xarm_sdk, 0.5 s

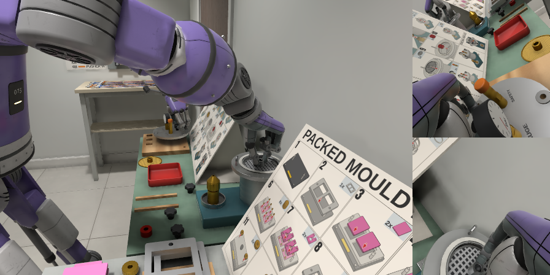R 604 -28 136, 4 2 -100, 85 53 4, 3, tips 15 34 124, 16 60 125, 7 44 65, -10 41 57. L 364 417 56, 12 2 -99, -51 86 -4, 5, tips 16 -33 107, 19 -62 109, 6 -44 63, -13 -55 121. Base. Camera 474 -617 423, 0 93 -37, 100 0 0
right.set_servo_cartesian([603.8, -27.7, 136.4, 177.4, 0.1, 122.0])
right.set_gripper_position(29)
right.move_thumb(15.1, 33.5, 124.2)
right.move_index(15.9, 59.9, 125.2)
right.move_middle(6.8, 43.6, 65.2)
right.move_ring(-9.9, 41.4, 57.0)
left.set_servo_cartesian([364.3, 417.1, 56.0, -177.6, 6.3, -149.2])
left.set_gripper_position(48)
left.move_thumb(16.1, -32.7, 106.7)
left.move_index(18.8, -61.9, 109.0)
left.move_middle(6.3, -44.4, 63.0)
left.move_ring(-12.7, -55.5, 120.9)
base.move(0.0, 0.0, 0.0)

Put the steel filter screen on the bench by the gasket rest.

right.set_servo_cartesian([550.0, -24.8, 197.5, 177.4, 0.0, 116.6])
right.set_gripper_position(0)
right.move_thumb(16.1, 47.0, 120.1)
right.move_index(18.0, 46.5, 120.7)
right.move_middle(6.8, 44.6, 63.4)
right.move_ring(-9.9, 41.5, 56.8)
left.set_servo_cartesian([363.7, 416.8, 57.4, -177.6, 6.0, -149.2])
left.set_gripper_position(0)
left.move_thumb(20.4, -56.2, 91.4)
left.move_index(22.8, -37.7, 90.8)
left.move_middle(6.3, -44.4, 63.3)
left.move_ring(-14.0, -62.9, 124.0)
base.move(0.1, 0.1, 0.0)
